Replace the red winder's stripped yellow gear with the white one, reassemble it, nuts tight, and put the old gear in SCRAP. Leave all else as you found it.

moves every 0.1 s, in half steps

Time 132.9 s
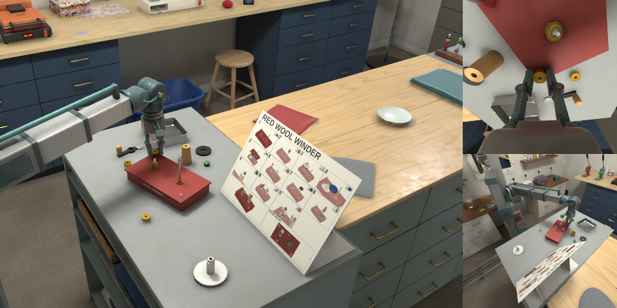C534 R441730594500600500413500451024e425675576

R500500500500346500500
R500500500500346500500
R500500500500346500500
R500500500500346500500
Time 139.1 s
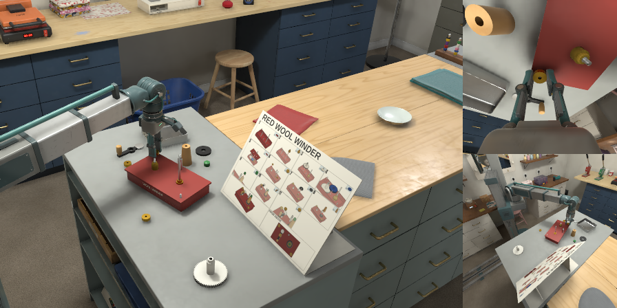C534 R441730594500600500473500404024e425675576

R498500499500346500500
R498500499500346500500
R498500499500346500500
R498500499500346500500
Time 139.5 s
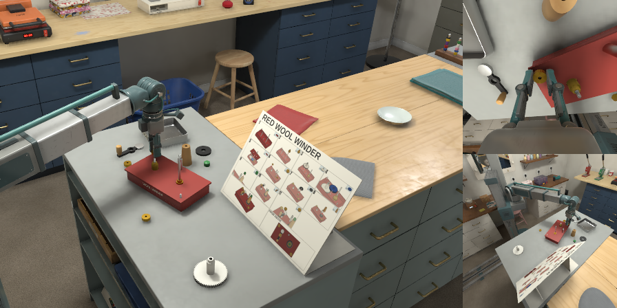C534 R441730594500600500558500418024e425675576

R498500499500346500500
R498500499500346500500
R498500499500348500500
R498500499500348500500
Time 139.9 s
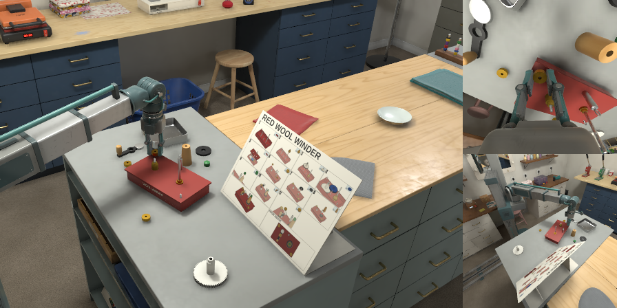C534 R441730595500600500600500493024e425675576

R498500499500346500500
R500500500500346500500
R500500500500346500500
R500500500500346500500
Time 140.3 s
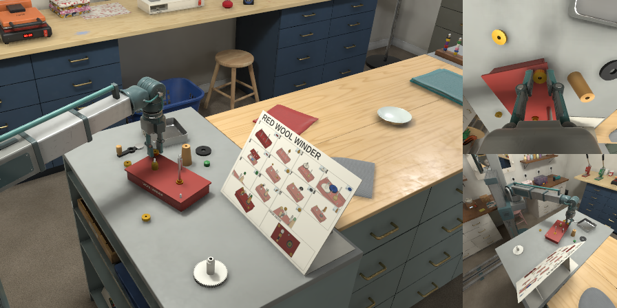C534 R441730594500600500568500573024e425675576

R500500500500346500500
R500500500500346500500
R500500500500354500500
R500498500500396500500
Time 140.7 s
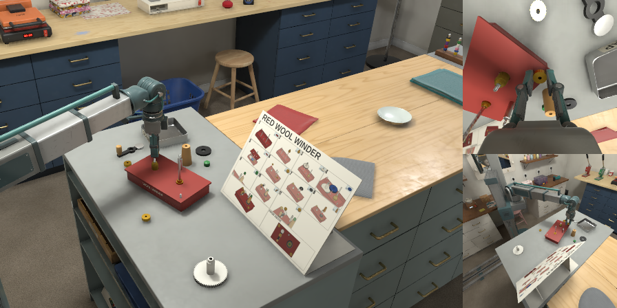C534 R441730594500600500486500599024e425675576

R500494500500444500500
hold
hold
hold
